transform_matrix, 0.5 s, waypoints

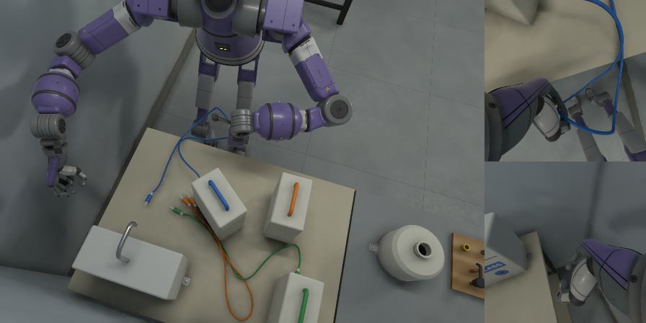R 621 -342 881, 16 59 -79, 69 -64 -34, 12, tips 17 28 106, 17 66 108, 6 44 74, -10 40 66. L 280 81 835, -80 -17 -57, -57 -6 82, 0, tips 17 -41 107, 19 -50 108, 7 -45 63, -10 -43 55. Base. Camera 864 159 1840, -41 -2 -91, -16 99 5
right matrix: 0.710 0.685 0.161 0.621 0.484 -0.642 0.595 -0.342 0.511 -0.345 -0.788 0.881; gripper: 0.012; thumb: 0.017 0.028 0.106; index: 0.017 0.066 0.108; middle: 0.006 0.044 0.074; ring: -0.010 0.040 0.066
left matrix: 0.178 -0.571 -0.801 0.280 -0.983 -0.065 -0.172 0.081 0.047 0.819 -0.573 0.835; gripper: 0.000; thumb: 0.017 -0.041 0.107; index: 0.019 -0.050 0.108; middle: 0.007 -0.045 0.063; ring: -0.010 -0.043 0.055
base: 0.000 0.000 0.000

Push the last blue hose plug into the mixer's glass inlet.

right matrix: 0.912 0.194 0.362 0.566 0.081 -0.949 0.305 -0.209 0.402 -0.249 -0.881 0.879
left matrix: 0.171 -0.570 -0.804 0.280 -0.984 -0.066 -0.163 0.082 0.040 0.819 -0.572 0.834; thumb: 0.019 -0.049 0.102; index: 0.021 -0.043 0.103; middle: 0.007 -0.044 0.063; ring: -0.010 -0.042 0.056
